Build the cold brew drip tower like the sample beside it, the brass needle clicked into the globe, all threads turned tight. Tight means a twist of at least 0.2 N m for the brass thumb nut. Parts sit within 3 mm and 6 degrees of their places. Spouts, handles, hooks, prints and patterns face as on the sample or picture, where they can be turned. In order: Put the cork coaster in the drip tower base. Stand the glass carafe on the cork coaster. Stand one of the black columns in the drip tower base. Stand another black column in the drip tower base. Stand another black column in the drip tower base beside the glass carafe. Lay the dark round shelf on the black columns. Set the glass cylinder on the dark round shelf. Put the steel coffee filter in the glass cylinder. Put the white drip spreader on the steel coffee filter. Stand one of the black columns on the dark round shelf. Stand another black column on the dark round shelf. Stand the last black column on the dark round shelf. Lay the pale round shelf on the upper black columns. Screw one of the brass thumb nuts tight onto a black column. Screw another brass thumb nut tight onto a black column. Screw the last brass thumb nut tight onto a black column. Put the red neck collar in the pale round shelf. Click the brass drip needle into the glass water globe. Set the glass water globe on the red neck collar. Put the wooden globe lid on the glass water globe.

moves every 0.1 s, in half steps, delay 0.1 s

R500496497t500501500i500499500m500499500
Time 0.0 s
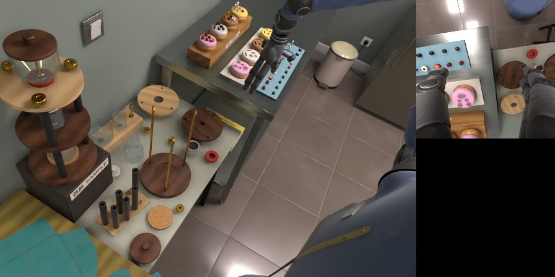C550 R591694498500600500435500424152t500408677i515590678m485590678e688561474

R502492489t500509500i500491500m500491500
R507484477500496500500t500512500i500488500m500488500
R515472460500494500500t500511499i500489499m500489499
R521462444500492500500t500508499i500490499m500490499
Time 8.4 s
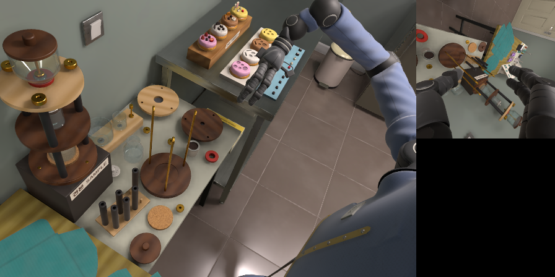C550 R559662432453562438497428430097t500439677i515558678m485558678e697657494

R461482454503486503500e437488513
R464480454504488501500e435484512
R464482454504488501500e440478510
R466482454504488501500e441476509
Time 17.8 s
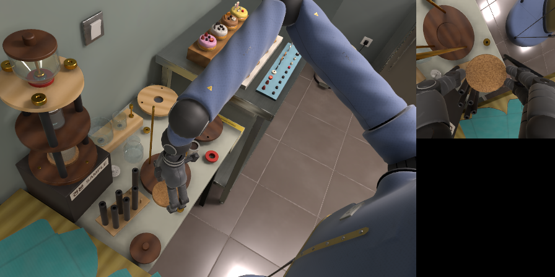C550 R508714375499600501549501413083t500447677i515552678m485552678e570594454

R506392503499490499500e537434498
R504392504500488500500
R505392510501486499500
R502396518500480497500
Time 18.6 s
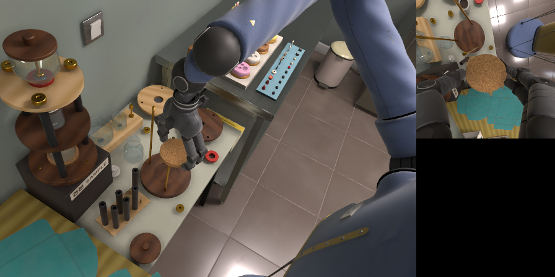C550 R510670384500600501573500432083t500447677i515552678m485552678e591562452

R497466545500462500500e540454488
R495480547500464500500e528480501
R494488551500464500500
R493490553501464499500
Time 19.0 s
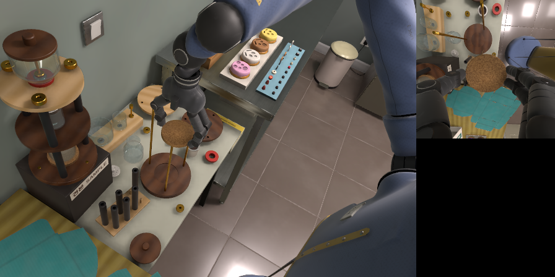C550 R509663395500600500589500455083t500447677i515552678m485552678e601549448

R496492555501464499500
R495494563503464500500
R494500570503466500500
R493526561500478500500e507512517
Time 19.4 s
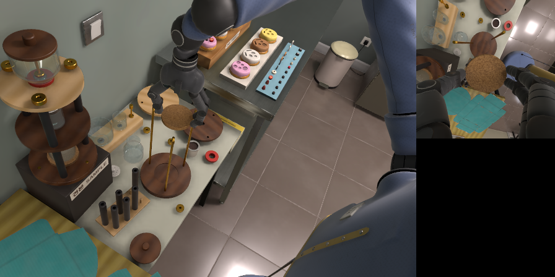C550 R508662409501600501598499482083t500447677i515552678m485552678e605548449

R494556546500490500500e493534529
R497576524e479558538
R499584507
R500584497
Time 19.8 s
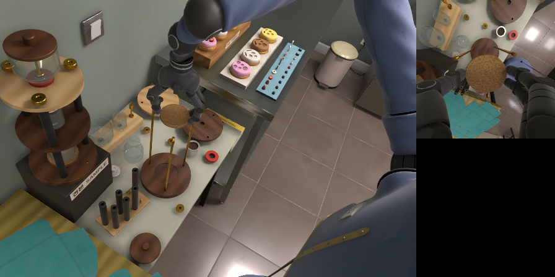C550 R506678418502600501599498490083t500447677i515552678m485552678e603558457

R503584494
R503584494
R501584496e473550518
R500584497e472548516
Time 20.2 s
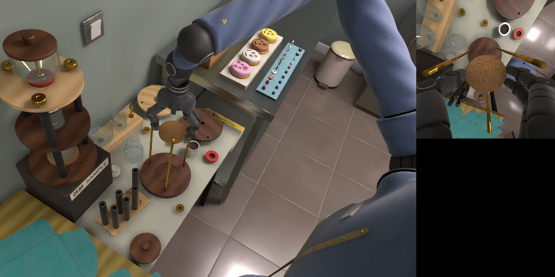C550 R507695418502600501599499489083t500447677i515552678m485552678e598567460

R501584499e472554516
R501584496e474556514
R501584496e474556514
R500584497e472558513
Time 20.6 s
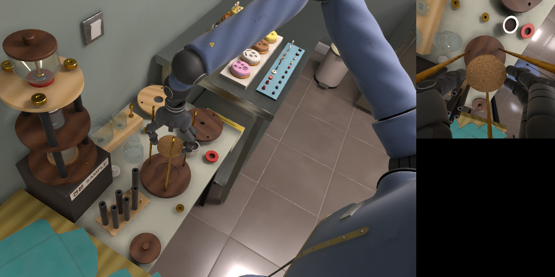C550 R507715418502600501599498489083t500447677i515552678m485552678e592577463

R500584497e474560511
R503586497e475560510
R501584499
R500580497
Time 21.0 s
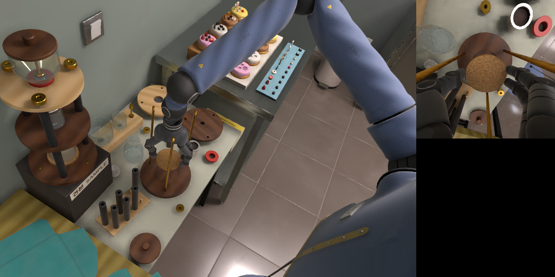C550 R507735418502600501599498489083t500447677i515552678m485552678e585590465

R501576496
R501558496
R500538497
R501518499
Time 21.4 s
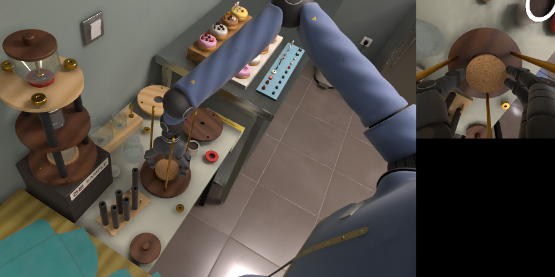C550 R506751418501600501599499489083t500447677i515552678m485552678e580603466

hold
hold
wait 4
R499496499
hold
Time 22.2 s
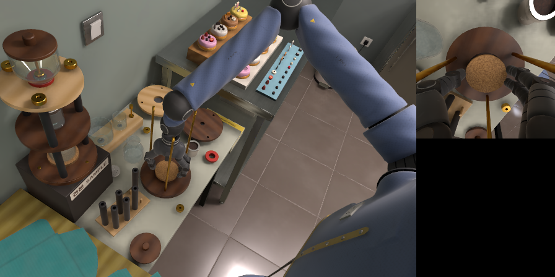C550 R507752418501600501599499489083t500447677i515552678m485552678e580604466

hold
R501498499
hold
R500502497e496500496
R498506496501500501500e494506497
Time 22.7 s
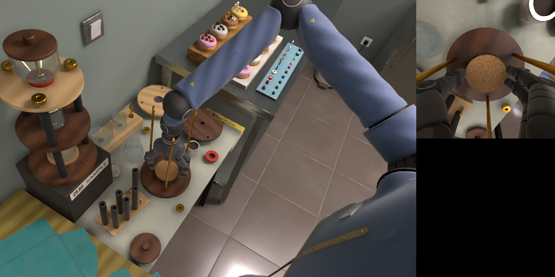C550 R506752418501600501599499489083t500447677i515552678m485552678e580603466

R497508497e494508497
R499508499e496508499
R501506499e497508500
Re499508501
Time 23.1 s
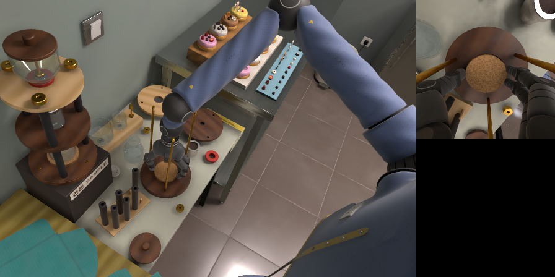C550 R506754418501600502599500489083t500447677i515552678m485552678e579604465

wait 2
Rt500504500i500497500m500497500
R500496497t500499500i500499500m500499500
Rt500499500i500502500m500502500
Rt500498500i500503500m500503500
Rt500497500i500504500m500504500
